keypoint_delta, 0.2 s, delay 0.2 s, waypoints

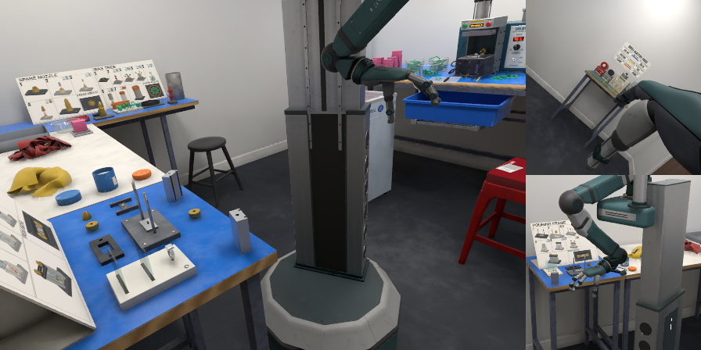R 337 206 795, 36 88 -31, 60 -48 -65, 96, tips 15 -12 123, 21 106 124, 4 106 125. Base. Camera 1164, -4 39 92, 99 10 0

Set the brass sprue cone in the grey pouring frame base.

R501500501500499500500499500 B519500479
